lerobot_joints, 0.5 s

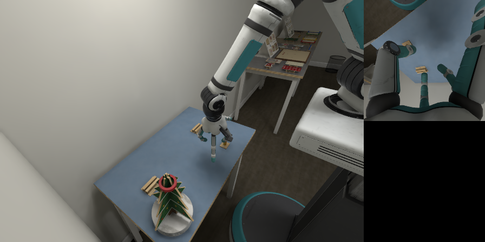R joints -36 34 120 -27 35 46, 436 197 168, 8 -26 -96, 97 24 1, 66, tips 0 -41 146, 112 -36 129, 24 33 146, -24 33 147, -112 -37 129. Torso joints 798. Camera 150 705 702, 55 -58 -61, -75 -66 -5
{"j1.pos": -36.3, "j2.pos": 33.8, "j3.pos": 120.2, "j4.pos": -26.9, "j5.pos": 34.6, "j6.pos": 46.0, "grip.pos": 42, "thumb_x.pos": 0.0, "thumb_y.pos": -41.2, "thumb_z.pos": 146.3, "index_x.pos": 112.4, "index_y.pos": -36.4, "index_z.pos": 129.2, "middle_x.pos": 24.2, "middle_y.pos": 33.3, "middle_z.pos": 146.4, "ring_x.pos": -23.9, "ring_y.pos": 33.3, "ring_z.pos": 146.7, "little_x.pos": -112.5, "little_y.pos": -36.5, "little_z.pos": 129.3, "t1.pos": 798.3}

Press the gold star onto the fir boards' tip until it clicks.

{"j1.pos": -25.8, "j2.pos": 39.7, "j3.pos": 123.8, "j4.pos": -40.9, "j5.pos": 29.0, "j6.pos": 56.8, "grip.pos": 42, "thumb_x.pos": 0.0, "thumb_y.pos": -41.0, "thumb_z.pos": 146.3, "index_x.pos": 112.3, "index_y.pos": -36.6, "index_z.pos": 129.4, "middle_x.pos": 24.3, "middle_y.pos": 33.7, "middle_z.pos": 146.6, "ring_x.pos": -24.5, "ring_y.pos": 33.4, "ring_z.pos": 146.8, "little_x.pos": -112.6, "little_y.pos": -36.4, "little_z.pos": 129.3, "t1.pos": 798.3}
